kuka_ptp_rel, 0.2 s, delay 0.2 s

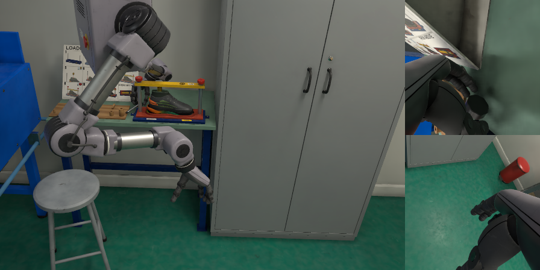R joints -50 6 130 0 -60 0, 143 -299 883, -28 -9 -96, 96 6 -29, 96, tips 15 -12 123, 26 105 124, 5 106 125, -16 106 122, -40 102 103. L joints 21 31 30 9 -87 88, 255 608 805, -31 -43 -85, 56 -80 21, 48, tips 15 -15 124, 23 -77 125, 5 -78 125, -11 -40 66, -27 -38 59. Torso joints 599. Base. Camera -258 -1154 1691, 39 76 -51, 90 -43 4

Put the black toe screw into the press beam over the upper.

R: PTP_REL {A1 0.01, A2 -0.11, A3 0.00, A4 -0.02, A5 -0.01, A6 -0.09}
L: PTP_REL {A1 0.09, A2 0.00, A3 -0.16, A4 -0.05, A5 0.08, A6 -0.03}
L: GRIP(26.8)
L: SET_thumb({thumb_x 0.0, thumb_y -7.6, thumb_z 0.0})
L: SET_index({index_x -1.1, index_y 6.9, index_z 0.0})
L: SET_middle({middle_x 0.0, middle_y 6.9, middle_z 0.0})
